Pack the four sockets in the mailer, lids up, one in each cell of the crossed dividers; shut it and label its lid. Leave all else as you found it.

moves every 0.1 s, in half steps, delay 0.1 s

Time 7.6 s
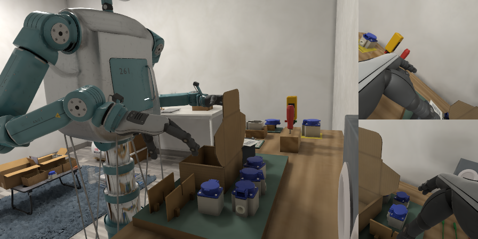C510 R492545385541585533585477452096t515488623i521606624m504606625e383527395 L547535519509513401401496491072t515512623i516395624m506457575e447526568

R439524484511506519500e476498524
R445520488509504517500e478496521
R453514491507504515500e483496517
R460510493505504512500e485496513
R470508496505502508500e489498509
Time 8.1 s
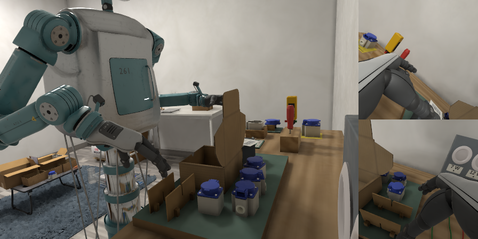C510 R476550381529587539584495446096t515488623i521606624m504606625e376526402 L547535519509513401401496491072t515512623i516395624m506457575e447526568

R480506497504500506500e494498506
R490504497
R496502500
hold
hold
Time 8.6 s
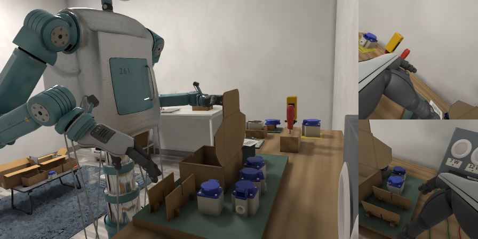C510 R472552381526588541584500446096t515488623i521606624m504606625e374525403 L547536519509513401401496491072t515512623i516395624m506457575e447526568

L500500498500502500500i500503501
R502502502t500506501i500494501m500494500 L505502486506510502500t500494501i500511501
R504504506t500511501i500489501m500488500 L512504473512520503500t500489501i500516501
R507504509t500511501i500488501m500488500 L517504457518532501500t500488501i500514500
R507504511t500512500i500488500m500488500 L522506443524542502500t500487500i500505500
R507506513t500512500i500489500m500488500 L525508436528548500500t500495501i500505501
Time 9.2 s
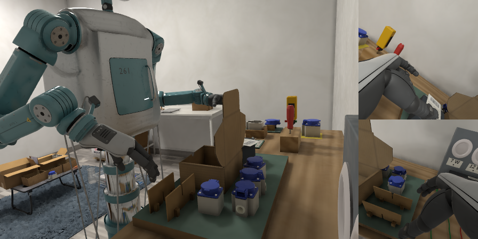C510 R472552382526588541584500446083t515497624i521595626m504596625e375526404 L548536514494521402400495505054t515503624i516410625m506457575e456525573

R507508513t500512500i500489500m500488500 L525508434528550498500t500484501i500516500m500500497
R509510515t500513500i500489500m500488500 L523506433529550494500t500499500i500501500m500500499
R509510517t500512500i500488500m500488500 L523506433529550490500t500490500i500507500m500500498
R511510519t500510500i500488500m500488500 L523508431525548486500t500504499i500492500m500500501
R513512521t500509500i500494500m500495500 L523508431523548482500
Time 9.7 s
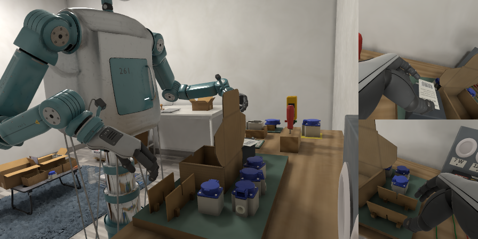C510 R474554386526588541584500446048t515515624i521578626m504579625e376527406 L553539496454545424413491548039t515491625i515418626m506457573e490520577

R513512521t500502500i500495500m500495500 L521508431522550479500
R511512521t500503500m500497500 L519506431520550477500m500500501
R511512519502502500500i500497500m500498500 L517506429516550477500
R511512519t501510498i500493498m500497499 L517506429514550475500
R511510517500500500500t500501500i500499500m500499500 L517506431510548473500
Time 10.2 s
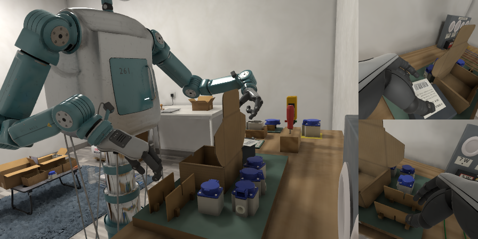C510 R478558391526587541584500446032t515522624i521569626m504570625e378530410 L558543479437567461442492581044t515494624i515413626m506457574e517516559

R509510517t499500500i500501500 L517506431506548472500
R507510515t499497501 L515506433504550472500
R505510510i500502500 L513506433502550470500
R504510506 L513510437498548472500
R502510504 L512516443496544476500
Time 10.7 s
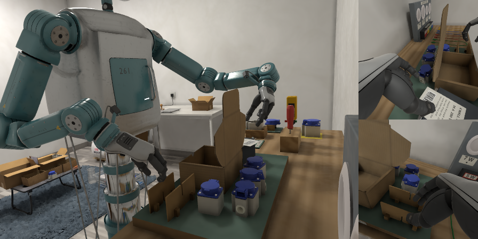C510 R480561395526587541584500446030t515524624i521569625m504569625e380531413 L563546462446584495485496599044t515494624i515413626m506457574e531508532

R502510504 L509524459495532482500
R500508502 L504528474497522488500
L503518488
L502506496498502496500
hold
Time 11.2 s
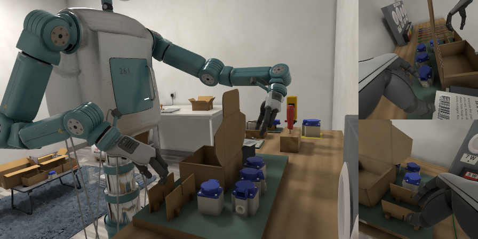C510 R480563396526587541584500446030t515524625i521569625m504569625e380531414 L565551453459591505511500599044t515494624i516413626m506457574e534500515

L500500502500500500500
hold
hold
hold
Re490492477
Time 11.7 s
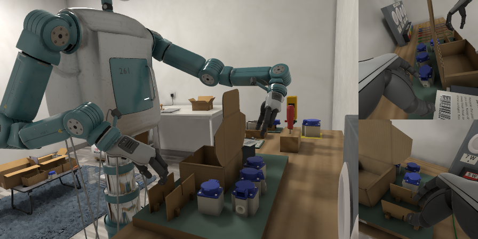C510 R480563396526587541584500446030t515524625i521569625m504569625e380531414 L565551453459591505512500599044t515494624i516413626m506457574e534501515

Re480480450
Re476472438
Re480470438
Re484468441
R502504500t500504500i500497500m500497500e490470447
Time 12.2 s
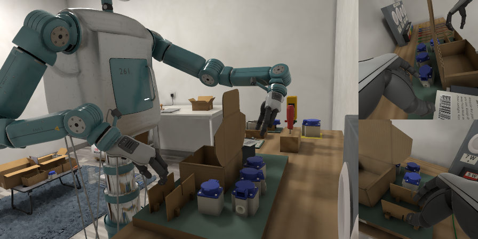C510 R480563396526587541584500446030t515524625i521569625m504569625e375526402 L565551453459591505512500599044t515494624i516413626m506457574e534501515

R500516498t500506500i500496500m500495500e496484472
R500530498t500506500i500496500m500495500e500498496
R500534500t500505500i500496500m500495500
R500530500t500505500i500495500m500495500
R500518500t500505500m500495500
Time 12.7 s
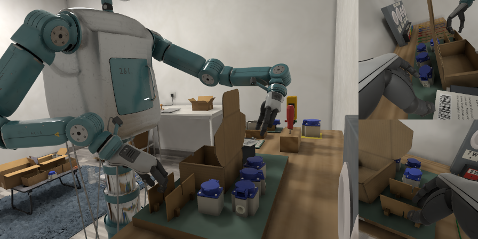C510 R480569396526587541584500446018t515531625i521564625m504563625e375523396 L565551453459591505512500599044t515494624i516413626m506457574e534501515

R500506500t500505500i500495500m500495500
Rt500505500i500495500m500495500
Rt500505500i500495500m500495500
Rt500505500i500495500m500495500
Rt500505500i500495500m500494500
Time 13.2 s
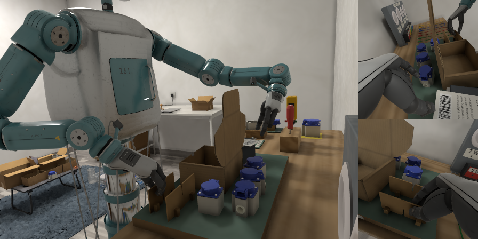C510 R480570396526587541584500446003t515538625i521557625m504556626e375523397 L565551453459591505512500599044t515494624i516413626m506457574e534501515

Rt500501500i500495500m500499500
Rt500506498i500498499m500498498
Rt501513495i500495497m500496497
R500496500t502520492i499491495m500493496
R500478500t502519492i499489495m500492496
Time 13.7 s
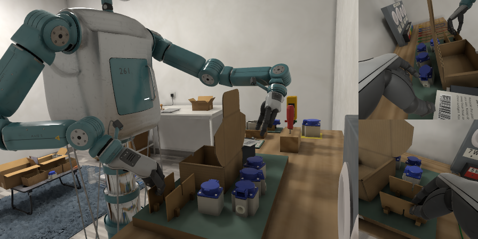C510 R480570396526587541584500446000t515541624i521554625m504555626e375523397 L565551453459591505512500599044t515494624i516413626m506457574e534501515

R502456498500502500500t502518493
R510440497500510500500
R521432493500520500500
R533442490500534500500
R541458487500546500500
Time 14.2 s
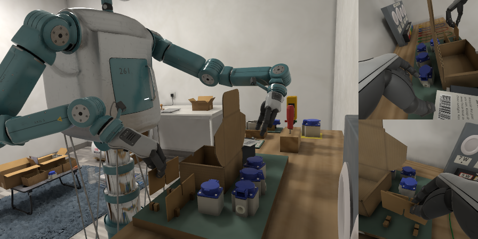C510 R483556395531587538578500437000t515541624i521554625m503554625e376524398 L565551453459591505512500599044t515494624i516413626m506457574e534501515

R539478489500554500500
R531492492500556500500
R518498497500554502500e555530576
R510500503498554502500e542518553
R504500506498554500500e535512537
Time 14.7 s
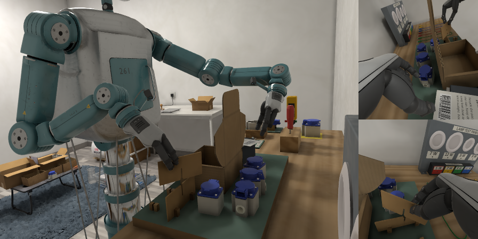C510 R492552392545587519538501407000t515541624i521554625m503554625e392536417 L565551453459591505512500599044t515494624i516413626m506457574e534501515

R499500512498554500500e534510529
R495498516500556502500e538508523
R493496516500556502500e545506517
R495498516498554500500e549506512
R497500514498554500500e554504524
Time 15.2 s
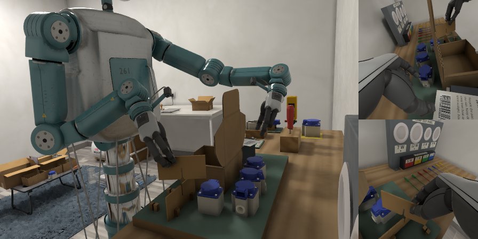C510 R491552395548588494487501401000t515541624i521554625m503554625e403539425 L565551453459591505512500599044t515494624i515413626m506457574e534501515

R499498514500552500500e559500540
R503500512500546502500e556498528
R503506508500534502500e544498501
R502508504500524500500e529500488
Re515500491
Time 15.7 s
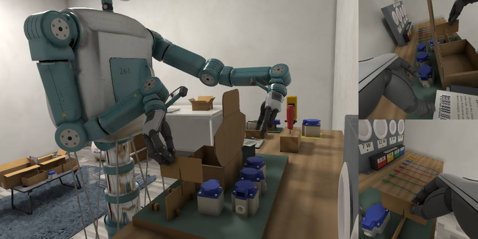C510 R491552397541587475448500415000t515541624i521554625m503554625e417539431 L565551453459591505512500599044t515494624i516413626m506457574e534501515

R500502500
hold
hold
R500506498500496502500
R500512498500490502500
R500518498
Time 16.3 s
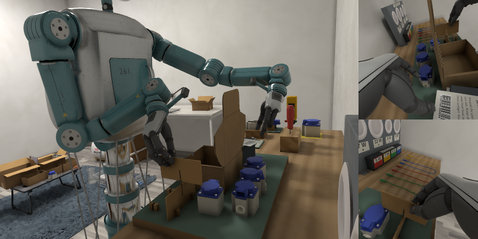C510 R491553397541588474446500416000t515541624i521554625m503554625e418539429 L565551453459591505512500599044t515494624i516413626m506457574e534501515

R500524500
R500532500
R500540500
R500546500
R500548500e488500495
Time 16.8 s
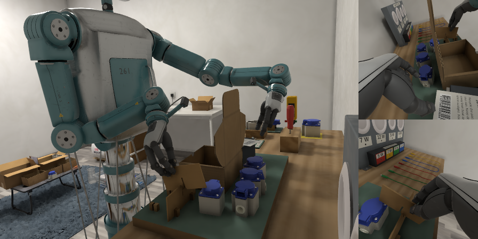C510 R491560397541588475449499414000t515541624i521554625m503554625e414539429 L565551453459591505512500599044t515494624i516413626m506457574e534501515

R500540500
R500532500
R502522500
R504514496
hold
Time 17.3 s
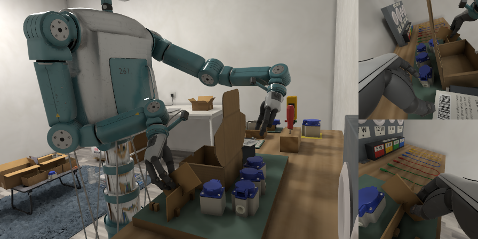C510 R490569397541588475449499414000t515541624i521553625m503553625e412539429 L565551453459591505512500599044t515494624i516413626m506457574e534501515

hold
R500500500
hold
hold
hold
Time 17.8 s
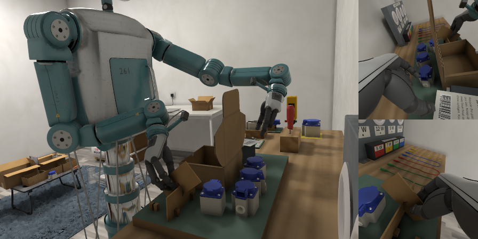C510 R490569397541588475449500414000t515541624i521554625m503554625e412539429 L565551453459591505512500599044t515494624i516413626m506457574e534501515

R500500500
hold
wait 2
Rt500513495i499493497m501495498
Rt500504499i500498499m500499499
Rt500499500i500501500m500501500
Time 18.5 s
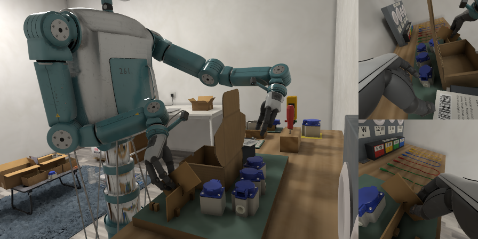C510 R490569397541588475449500414000t515541624i521554625m504554625e412539429 L565551453459591505512500599044t515494624i516413626m506457574e534501515

Rt500499500i500501500m500501500
Rt500498500i500502500m500502500
Rt500498500i500502500m500502500
Rt500493500i500507500m500506500
Rt500488500i500512501m500511500
Rt500487500i500512501m500512500
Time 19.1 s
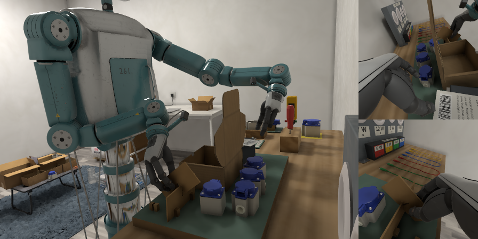C510 R490569397541588475449500414009t515535625i521559625m503559625e412539429 L565551453459591505512500599044t515494624i516413626m506457574e534501515

Rt500491500
Ri500503500m501504500
hold
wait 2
R500496500
R502480498500498500500
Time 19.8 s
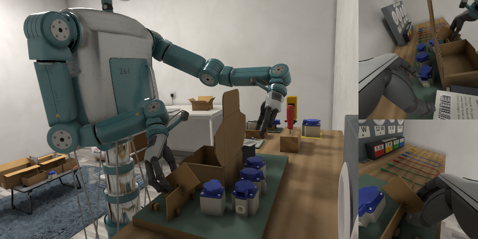C510 R490569397541588475449500414030t515524625i521569626m504569625e412539429 L565551453459591505512500599044t515494624i516413626m506457574e534501515

R504466494500490500500
R505472490500474500500
R503484488500458500500
R499494486500450500500e444494438
R501498484500446500500e441488428
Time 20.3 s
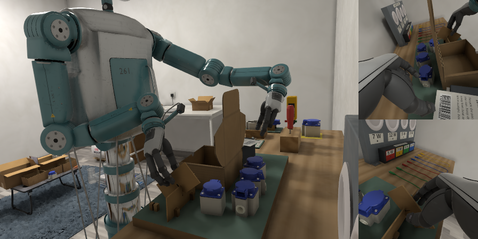C510 R491563396545588483466500406030t515524625i521569626m504569625e407539424 L565551453459591505512500599044t515494624i516413626m506457574e534501515

R501500484500444500500e443480424
R501498486502444500500e446474420
R503498486502444498500e450466416
R503500484500446498500e456458413
R503500484500446500500
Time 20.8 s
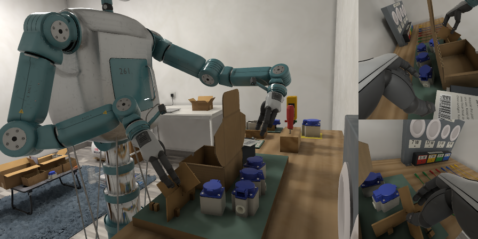C510 R492563393547588508518500402030t515524625i521569626m504569625e393533403 L565551453459591505512500599044t515494624i516413626m506457574e534501515

R503498484502444500500
R503500484502444500500
R505500484502446498500
R505500484502448498500
R505500486500454500500
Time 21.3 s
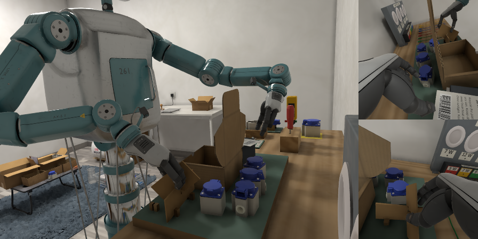C510 R493563390537588531564500423030t515524625i521569626m504569625e387518379 L565551453459591505512500599044t515494624i516413626m506457574e534501515

R503500486500464500500
R503500488500476500500t498502499
R503502490500488500500t496504499
R501502492t494505499
Rt493506499
